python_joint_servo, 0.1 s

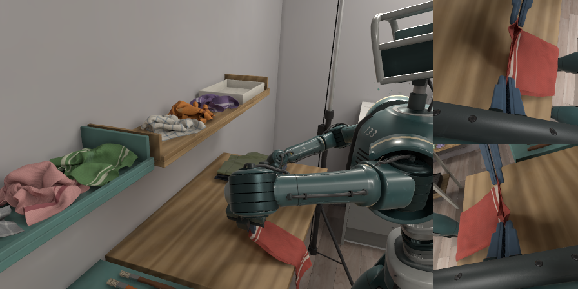R joints 50 51 -73 104 -74 45 -59, 413 -71 892, 0 79 -61, 100 -1 0, 2. L joints 94 37 -119 107 -77 35 -33, 413 48 895, -1 -52 -85, -100 1 0, 3. Torso joints 425. Base. Camera 138 973 1509, 37 -87 -33, -92 -39 1
right.servo_j([0.877, 0.888, -1.274, 1.823, -1.292, 0.788, -1.026])
right.gripper.move(0.002)
left.servo_j([1.633, 0.651, -2.075, 1.873, -1.343, 0.612, -0.572])
left.gripper.move(0.003)
torso.move(0.425)
base.move(0.000, 0.000, 0.000)

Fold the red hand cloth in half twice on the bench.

right.servo_j([0.890, 0.853, -1.254, 1.754, -1.280, 0.805, -1.076])
right.gripper.move(0.000)
left.servo_j([1.632, 0.629, -2.060, 1.813, -1.347, 0.622, -0.596])
left.gripper.move(0.000)
